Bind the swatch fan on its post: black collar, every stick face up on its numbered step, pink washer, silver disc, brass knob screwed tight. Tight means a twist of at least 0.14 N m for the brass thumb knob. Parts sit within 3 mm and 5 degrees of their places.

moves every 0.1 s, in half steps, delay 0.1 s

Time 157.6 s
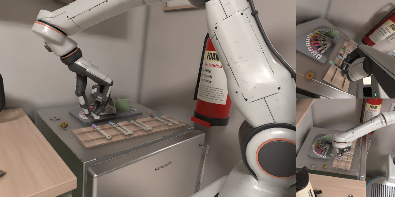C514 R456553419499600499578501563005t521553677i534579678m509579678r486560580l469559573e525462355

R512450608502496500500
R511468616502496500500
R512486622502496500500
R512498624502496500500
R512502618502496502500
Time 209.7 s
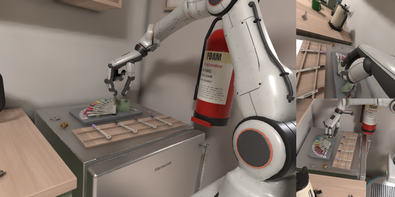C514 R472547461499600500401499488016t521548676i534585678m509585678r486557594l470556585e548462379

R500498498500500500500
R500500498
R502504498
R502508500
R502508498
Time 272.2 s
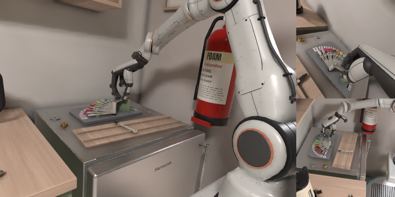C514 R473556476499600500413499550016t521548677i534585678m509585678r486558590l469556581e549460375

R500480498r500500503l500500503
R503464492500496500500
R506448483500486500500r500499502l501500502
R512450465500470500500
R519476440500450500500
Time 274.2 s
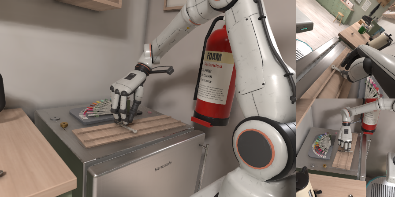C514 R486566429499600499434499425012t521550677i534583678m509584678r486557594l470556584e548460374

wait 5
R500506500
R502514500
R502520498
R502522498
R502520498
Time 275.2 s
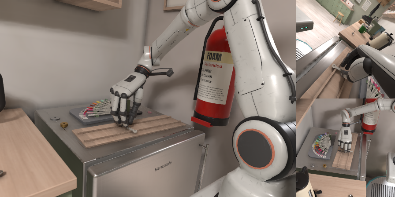C514 R486570429499600499434499425012t521550677i534583678m509584678r486557594l470556584e547461376

R502514498t500504500i500497500m500497500
R502506498t500506500i500495500m500495500
R500502498t500506500i500495500m500494500
Rt500502499i500499499m500499499
Rt501507497i499498499m500498498r500500499
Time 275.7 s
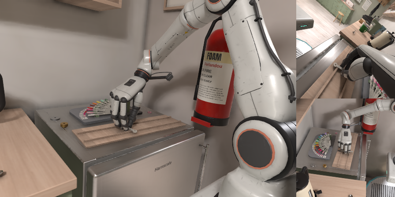C514 R486573429499600499434499425007t521552678i534580679m509580679r486557594l470556584e547461377

Rt501512496i499496498m500496497r500500496l501500496
Rt501514496i499494499m500494498
R502500498i499494498r500500496l501501496
Rr500500496l501501496
Rm499494497r500500496
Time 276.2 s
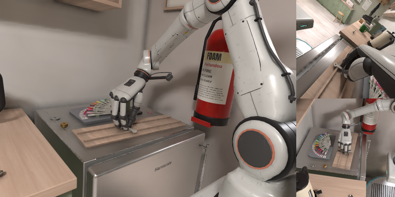C514 R486573429499600499434499425005t521554677i534580678m509580678r486557589l470556580e547461377

Rr500501496l500501497
Rr500501496l500501497
R502488500
R502474500500502500500r499501496l500501497
R501456508502512500500
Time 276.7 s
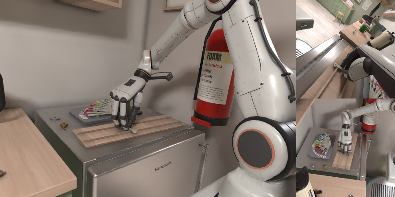C514 R486571429499600499434499425005t521554677i534580678m509580678r486558583l470558575e547461376

R502446520500526500500
R502440536500544500500r500502498l500501498
R500444548500558500500
R500444554502566500500
R500446552502566502500r499502499
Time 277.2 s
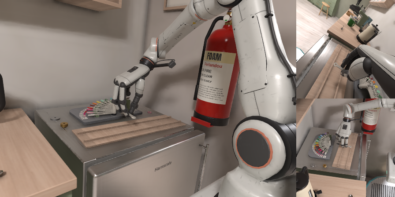C514 R486557438500600499411499454005t521554677i534580678m509580678r486560580l469559572e553457370

R500446552502568502500
R502452555504568500500
R502466555504568500500
R500480554504566500500
R500492554504566500500
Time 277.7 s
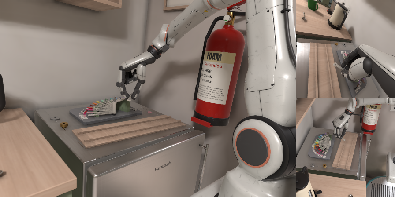C514 R486546453499600498401500515005t521554677i534580678m509580678r485561579l469560572e557454362

R500498554504566500500
R500500550506562501500
R499504540506552501500
R499512524504532500500
R501518510504514498500
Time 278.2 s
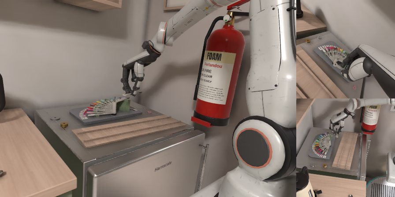C514 R485546466498600498423500564005t521554677i534580678m509580678r485561579l469560572e557453360

R502514502504504498500
hold
hold
hold
hold
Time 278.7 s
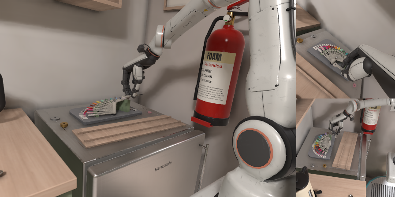C514 R485549467499600500426499567005t521554677i534580678m509580678r485561579l469560572e557453360

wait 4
R478498514t502515495i499493497
R457500527
R452504531500498500500i499493498m500494497
R463502522
R476500513m499493497
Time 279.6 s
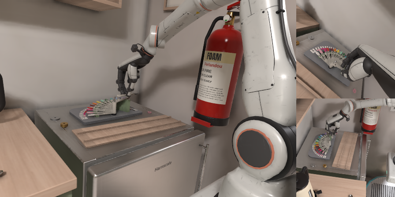C514 R477550472499600500425500566005t521554677i534580678m509580678r485561579l469560572e551456367

R487500507
R496502504
R500504500
R500506498
R500504500
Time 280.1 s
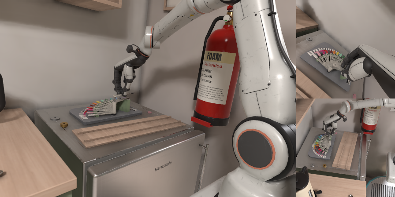C514 R474551474499600500425499566005t521554677i534580678m508580678r485561579l469560572e550457369

R502504500
R504502498
R502500498
R502498500
hold
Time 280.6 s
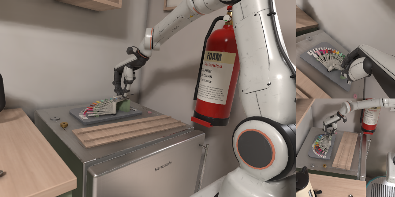C514 R475552474499600500425499566005t521554677i534580678m508580678r485561579l469560572e550457369

hold
R502498498
hold
R504498500
hold
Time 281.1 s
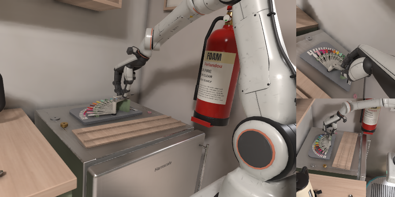C514 R475552474499600500425499566005t521554677i534580678m508580678r485561579l469560572e550457369

R502498500
hold
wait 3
R500498498
R500500498
R500502498
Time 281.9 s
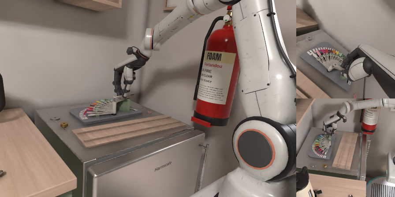C514 R475552474499600500425499566005t521554677i534580678m508580678r485561579l469560572e550457369

R500504498
R500506498
R502506498
R502506498
R502506498
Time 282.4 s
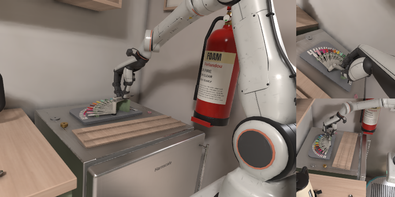C514 R474554474499600500425499566005t521554677i534580678m508580678r485561579l469560572e550458370

R500504498
hold
R502498498
hold
Rt501511497i498494498m500495498
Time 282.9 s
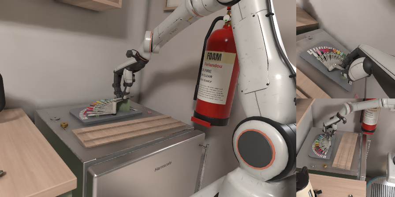C514 R474555474499600500425499566004t521554677i534580678m508580678r485561579l469560572e550458370

Rt500504499i499498499m500498499
Rt500499500i500501500m500501500
Rt500499500m500502500
Rt500499500i501502500m500502500
Rt500498500i500503500m500502500
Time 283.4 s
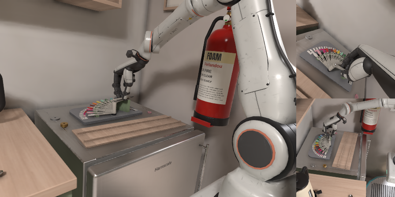C514 R474555474499600500425499566009t521552677i534581678m509582678r485561579l469560572e550458370

Rt500496500i500504500m500504500
Rm500503500r500499502l500499502
Rm500501500
Rt501499500r501497508l500497507
Rr501498505l500498504
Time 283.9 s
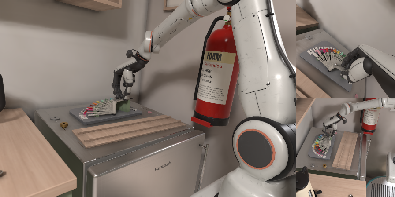C514 R474555474499600500425499566016t521548677i534585678m509585678r486559583l468558575e550458370

Rr500496506l501498508
Rr500499507
Rl502499506
R500494498r500501505l501500502
R502484498l501500502
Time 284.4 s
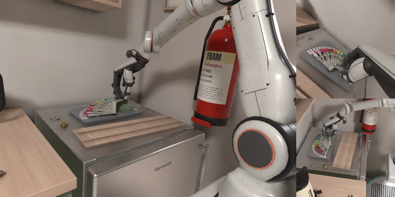C514 R474555474499600500425499566016t521548677i534585678m509585678r486557593l470556584e550458370

R502472498
R502466500
R500468500
R500478498
R502492498
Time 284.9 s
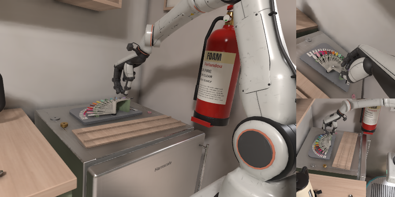C514 R474548474499600500425499566016t521548677i534585678m509585678r486557594l470556585e551457368

hold
hold
hold
Rt500493501i500509502m500496496
Rt499474504i498530505m499481479
Rt500457502i493548502m499475453
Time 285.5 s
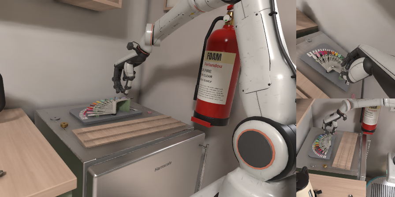C514 R474548474499600500425499566027t521539679i534597681m509578671r486557594l470556585e551457368

Rt500447497i489549496m499485442
Rt501461494i491533493m501496457
Ri494516495m502500479
Rm501499492
Rm500501494
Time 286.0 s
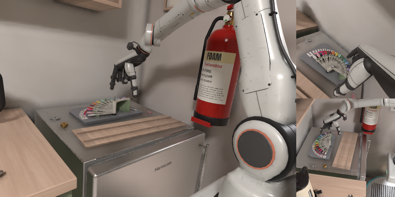C514 R474548474499600500425499566098t522485675i522648676m509560609r486557594l470556585e551457368

Rt500499500
Rm500501498
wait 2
R510502503500502500500t500509502i500490502
R521510511500506500500t500515502i500485502
R540520523500512500500t500517501i500483501
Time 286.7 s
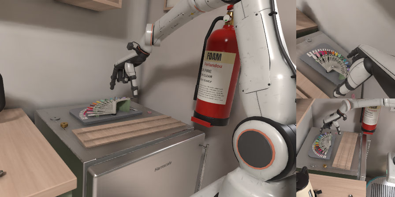C514 R476548475499600500426499567092t522489676i522643677m509562606r486557594l470556585e551457369

R556530535500516500500t500512500i500487500
R575540547500520500500t500511500i500488500
R588546555502526500500t500513500i500487500
R596550558502528500500t500513500i500487500
R594552557500526500500t500511500i500488493
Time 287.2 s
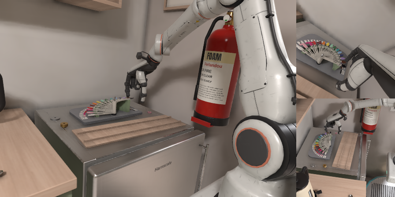C514 R494559487498600500440499580058t522511677i522619678m509562606r486557594l470556585e554459374

R579546549502522498500t500509496i500488485
R564542540502518498500t500509490i502488480
R534532520502512498500t501510483i502490486
R515524508i502490493
R502512498t500504491i500497499
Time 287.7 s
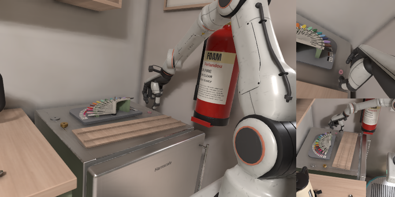C514 R510571498498600499454500589031t523528663i524599657m509562606r486557594l470556585e556462381

Rt501507494i500496500
R500498498t501506498i500499500
Rt500501501i501496499m500500499r500500499l500500499
Rt500498499i500499500m500500501r499500500l500499500
Rt500501497i500499500m500500501l500499500
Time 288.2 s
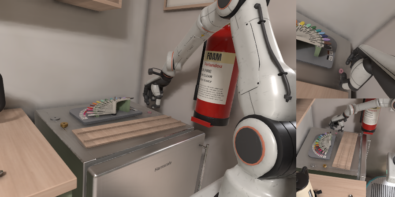C514 R510572498499600500454499589022t523534658i525594656m509562605r486557594l470556584e555462381

Rm500500501l500500501
Rt501505499
Rt500504499i500497499m500500499r500500499l501501499
Rt501506499i501494498m500500496r500501496l501501497
Rt500499500i500499500m500501500r501500500l501500500
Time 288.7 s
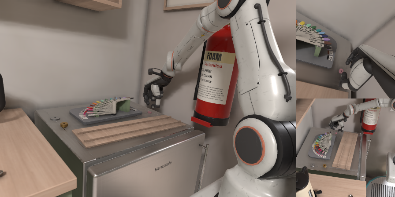C514 R510572498499600500454499589017t524538654i524592656m509562605r485557594l470556584e555462381

Rt500501501i499502501m500500501
Rr500500502
Rm500500501
hold
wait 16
R500510498
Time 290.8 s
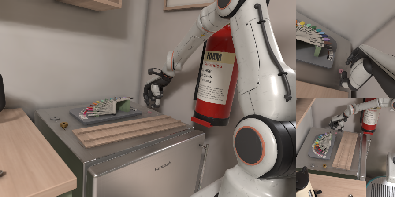C514 R510572498499600500454499589016t524540655i524593657m509562605r486557594l470556585e555462381

R500522498
R500534498
R500536500
R500530498
R500516498
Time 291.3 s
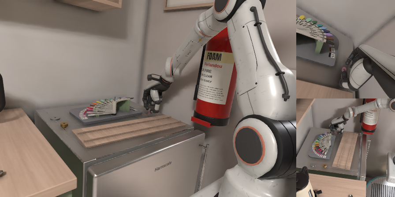C514 R510580498499600500454500589016t524540655i524593657m509562605r486557594l470556585e554464385

R500502498
hold
hold
Rt500503500i500497500
Rt501505500i501495500
hold
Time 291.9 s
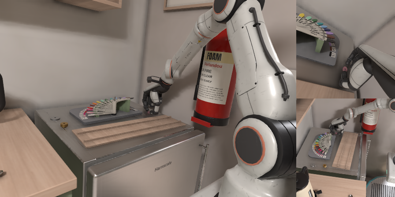C514 R510581498499600500454499589012t524543655i525591656m509562605r486557594l470556585e554464385

Rt500503500i500495501
Ri500496501
Rt499502500i500495501
Rt500503500i501495500
Rt500504500i501495500
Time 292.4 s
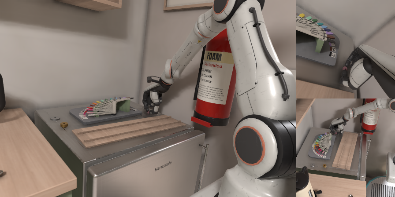C514 R510581498499600500454499589005t524547655i525584657m509562605r486557594l470556585e554464385

Rt500504500i500495500
Rt500501499i500498499l500500499
Rt501503498i501497498m500500497r500500497l500500497
Rt501503497m500499495r500500496l500500496
Rt501505498i501495498r500500496
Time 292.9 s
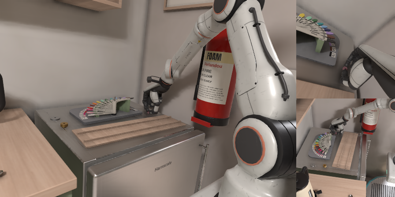C514 R510581498499600500454499589004t524547655i526583656m509562603r486557591l470556582e554464385

Rm500500495r500500496l501501496
Rm500500496r500500496
Rt500506498i500494498m500500496r500501496l501501497
Rm500500496r500501496l500501497
Rt501507497i501493497m500500496r500501496l500501497
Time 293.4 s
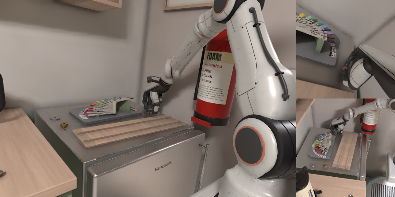C514 R510581498499600500454499589003t524547655i525583657m509561596r486558585l470557577e554464385

R502498498m500500496r500501496l500501497
R502494498m500501496l500501497
R502492498r499501497
R500488500
R500478500m500502498r499502498l500501499
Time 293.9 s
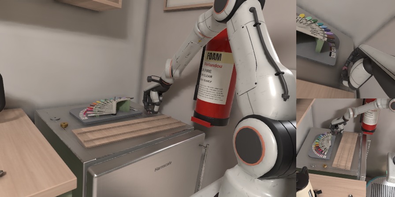C514 R510580498499600500454499589004t524547655i526582657m509562591r486559581l469559573e555464384

R496468496
R484448486
R467432474500500502500
R450414462498500504500
R435408450
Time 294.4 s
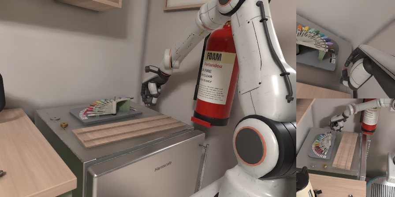C514 R503564493497600500454499589005t524547655i526582657m509564589r485560580l469560572e555459376

R422416441498500502500
R411434431496500504500
R404464428495500505500
R396484423495498505500
R409498431495498505500
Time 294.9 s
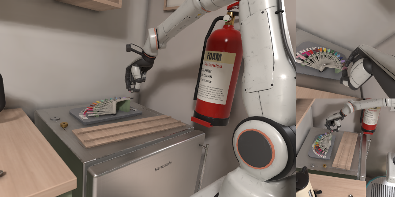C514 R479550475494600498454499589005t524547655i526582657m509564589r485560580l469560572e552455364

R426502445
R454512464498500504500
R478518481
R495512493
hold
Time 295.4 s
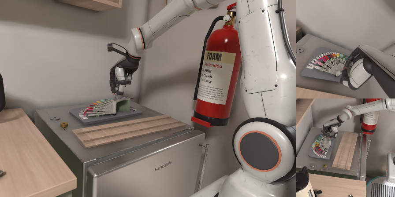C514 R467553466492600496454500589005t525547655i526582657m509564589r485560580l469560572e549455363

hold
hold
hold
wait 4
R502500496
R503504494502500498500
